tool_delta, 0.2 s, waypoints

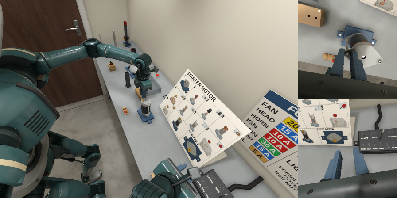R 141 476 135, 63 64 45, 58 1 -81, 24. L -16 528 550, 0 100 0, 45 0 -90, 14. Base. Camera 673, 2 71 70, 100 -3 0

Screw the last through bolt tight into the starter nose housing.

R500500500 L500500500500500447500 B500500500
